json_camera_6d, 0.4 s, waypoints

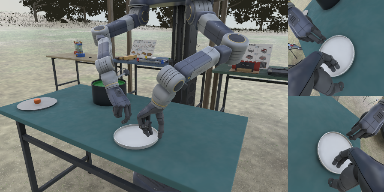R -102 95 868, -13 89 43, 70 39 -60, 35, tips 15 22 125, 23 72 125, 6 72 125, -10 40 66, -21 39 60. L 39 140 734, 12 97 20, 70 6 -71, 35, tips 15 -22 124, 24 -72 126, 6 -72 126, -10 -40 66, -21 -39 60. Base. Camera 426, 0 -95 -32
{"right": {"position": [-0.102, 0.095, 0.868], "rotation": [0.703, -0.224, 0.675, 0.699, 0.389, -0.600], "gripper": 0.035, "thumb": [0.015, 0.022, 0.125], "index": [0.023, 0.072, 0.125], "middle": [0.006, 0.072, 0.125], "ring": [-0.010, 0.040, 0.066], "little": [-0.021, 0.039, 0.060]}, "left": {"position": [0.039, 0.140, 0.734], "rotation": [0.704, -0.227, 0.673, 0.699, 0.058, -0.713], "gripper": 0.035, "thumb": [0.015, -0.022, 0.124], "index": [0.024, -0.072, 0.126], "middle": [0.006, -0.072, 0.126], "ring": [-0.010, -0.040, 0.066], "little": [-0.021, -0.039, 0.060]}, "base": [0.000, 0.000, 0.000]}

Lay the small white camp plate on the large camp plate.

{"right": {"position": [-0.103, 0.129, 0.883], "rotation": [0.708, -0.224, 0.670, 0.695, 0.391, -0.603], "gripper": 0.035, "thumb": [0.015, 0.022, 0.125], "index": [0.023, 0.072, 0.126], "middle": [0.006, 0.072, 0.125], "ring": [-0.010, 0.040, 0.067], "little": [-0.021, 0.039, 0.060]}, "left": {"position": [0.040, 0.176, 0.746], "rotation": [0.704, -0.222, 0.674, 0.700, 0.060, -0.712], "gripper": 0.035, "thumb": [0.015, -0.022, 0.124], "index": [0.024, -0.071, 0.125], "middle": [0.006, -0.072, 0.125], "ring": [-0.010, -0.040, 0.067], "little": [-0.021, -0.039, 0.059]}, "base": [0.000, 0.000, 0.000]}
